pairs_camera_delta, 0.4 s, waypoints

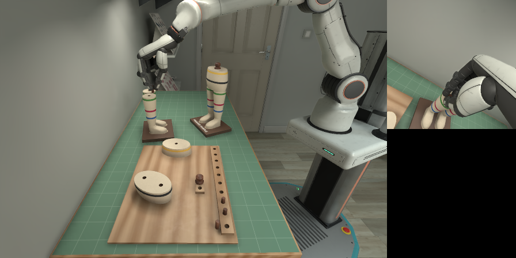R -160 -174 782, -7 87 50, -100 -8 0, 0, tips 22 57 176, 34 74 178, 8 77 178, -15 61 79, -31 60 72. Base. Camera 492, 1 -87 -50

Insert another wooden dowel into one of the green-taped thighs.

position x=-25 y=-13 z=+30 rotation rx=+0.3 ry=+0.3 rz=+0.6 thumb thumb_x=+1 thumb_y=+8 thumb_z=-3 index index_x=-1 index_y=-4 index_z=-2 middle middle_x=+0 middle_y=-4 middle_z=-2 ring ring_x=+0 ring_y=+0 ring_z=+0 little little_x=+1 little_y=+0 little_z=+0 | base forward=+0 left=+0 turn_left=+0.0
